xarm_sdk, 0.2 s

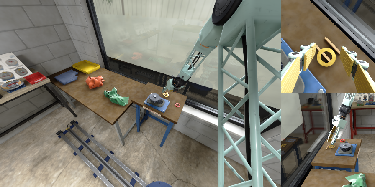R 841 415 909, 40 34 -85, 64 -77 0, 71. Camera 49 254 1595, 61 39 -69, 54 -84 0
arm.set_servo_cartesian([841.3, 414.5, 908.6, -179.9, -31.7, 40.0])
arm.set_gripper_position(341)

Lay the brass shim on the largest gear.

arm.set_servo_cartesian([841.8, 414.6, 906.9, -180.0, -31.8, 40.0])
